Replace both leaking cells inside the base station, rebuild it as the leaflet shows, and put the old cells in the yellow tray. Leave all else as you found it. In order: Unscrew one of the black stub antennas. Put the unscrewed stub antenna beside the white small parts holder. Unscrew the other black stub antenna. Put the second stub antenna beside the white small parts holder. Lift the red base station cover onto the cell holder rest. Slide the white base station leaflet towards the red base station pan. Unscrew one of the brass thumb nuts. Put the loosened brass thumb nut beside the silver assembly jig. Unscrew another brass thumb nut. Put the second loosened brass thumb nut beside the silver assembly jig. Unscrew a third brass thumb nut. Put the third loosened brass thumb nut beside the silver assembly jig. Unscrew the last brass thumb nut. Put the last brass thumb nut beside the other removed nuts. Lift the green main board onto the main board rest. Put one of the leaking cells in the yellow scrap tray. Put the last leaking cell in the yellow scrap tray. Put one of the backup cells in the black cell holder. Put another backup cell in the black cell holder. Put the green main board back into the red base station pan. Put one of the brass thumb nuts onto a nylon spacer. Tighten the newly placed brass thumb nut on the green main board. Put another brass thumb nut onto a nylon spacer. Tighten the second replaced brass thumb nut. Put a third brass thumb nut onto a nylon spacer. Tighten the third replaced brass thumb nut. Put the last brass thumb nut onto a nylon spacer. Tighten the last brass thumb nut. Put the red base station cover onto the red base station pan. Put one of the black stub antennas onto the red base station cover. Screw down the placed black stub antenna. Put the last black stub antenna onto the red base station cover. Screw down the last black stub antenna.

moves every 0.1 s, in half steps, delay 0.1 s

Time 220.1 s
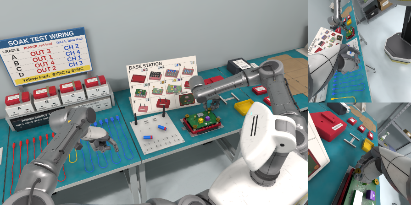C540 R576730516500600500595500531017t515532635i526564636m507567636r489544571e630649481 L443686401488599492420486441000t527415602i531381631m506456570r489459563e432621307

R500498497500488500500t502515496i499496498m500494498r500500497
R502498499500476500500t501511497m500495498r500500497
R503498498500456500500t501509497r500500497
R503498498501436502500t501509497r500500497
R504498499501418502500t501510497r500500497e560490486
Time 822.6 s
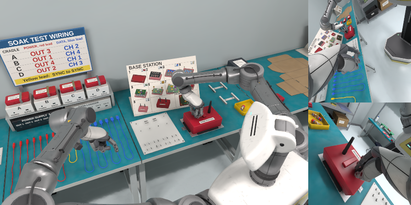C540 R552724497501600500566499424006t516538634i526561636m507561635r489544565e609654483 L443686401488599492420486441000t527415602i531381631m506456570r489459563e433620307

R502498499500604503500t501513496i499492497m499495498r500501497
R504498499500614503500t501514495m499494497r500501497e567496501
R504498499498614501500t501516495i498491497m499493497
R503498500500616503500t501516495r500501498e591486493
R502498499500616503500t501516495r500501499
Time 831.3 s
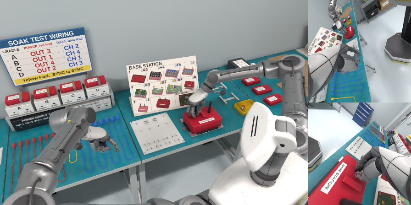C540 R552724497502600500403502474005t517539634i526561636m506560635r489547560e648637474 L443686401488599492420486441000t527415602i531381631m506456570r489459563e433620307

R503498498502562503500t500513495i498489496
R504498499502552503500t500513495
R502498496501550502500t500513495e518498494
R502500493498554501500t500513496e537552502
R504500495501570502500t500513496e549584505
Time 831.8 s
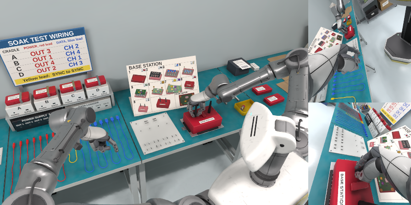C540 R552724497501600499403501525005t516538634i526559635m506559634r489547560e653633471 L443686401488599492420486441000t527415602i531381631m506456570r489459563e433620307

R503498498501584502500t500514496i497491497
R502498499502596503500t500514496
R500498497503608500500t500513496i497490496
R500498497503614500500t500514495
R499498498503614500500t500514495e406516535
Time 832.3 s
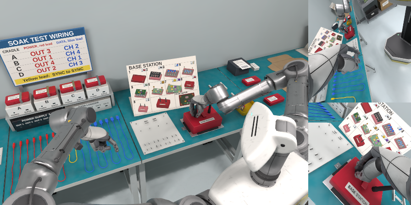C540 R553724497499600499458501591005t516538634i526560636m506559634r489547560e650647476 L443686401488599492420486441000t527415602i531381631m506456570r489459563e433620307

R500498497502600499500t500514495m500496498
R500496497502576496500t500515495
R502496499502546496500t500514495
R502496499502520499500t500514495
Rt500514495
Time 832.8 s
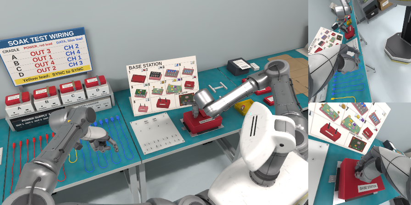C540 R553724497499600500515500599005t516538634i526560636m506559634r489547560e635649480 L443686401488599492420486441000t527415602i531381631m506456570r489459563e433620307

Rt500514495
Rt499511497i498492497m500497499
Rt499509497m500498499
Rt499509497
Rt499509497
R500496497t499509497
Rt499509497
Rt499509497
Rt499509497
Rt499506498i499495498m500498499
Rt500501500i500499500m500499500
R502496499500496500500t500499500i500501500m500501500
R502496499500490500500
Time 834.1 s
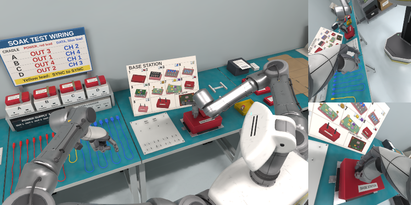C540 R552724497500600500514500599008t516537634i526561636m506560635r489547560e635649480 L443686401488599492420486441000t527415602i531381631m506456570r489459563e433620307

R502498499500472500500t500499500i500501500m500501500
R502500499500436500500t500499500m500501500e555494486
R502498499500404500500t499497500i500503500m500504500
R502498499498388501500
R504498499498384501500m500503500e578482467
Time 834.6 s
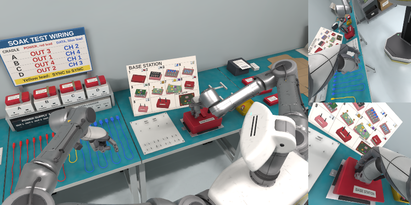C540 R552724497501600500463500593013t516534634i526563636m506564635r489547560e650647476 L443686401488599492420486441000t527415602i531381631m506456570r489459563e433620307

R504498499500384503500i500504500m500503500r500498504
R503496500498392504500t500501500r500497507e520450480
R501496502498414504500r500497507
R501496502498436504500i500501500r500499505
R501496502498444501500r500500504
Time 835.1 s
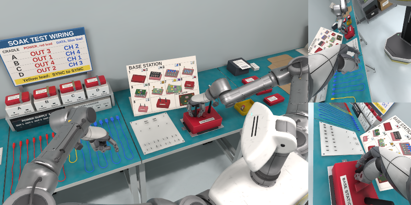C540 R552724497501600500404501528018t516534634i526568636m506567635r489543568e655636471 L443686401488599492420486441000t527415602i531381631m506456570r489459563e433620307

R501496502500444500500
R499496498500438500500e485532517
R499498496499430498500m501500500r500500501e491574525
R503500498497424500500
R502498496497410500500
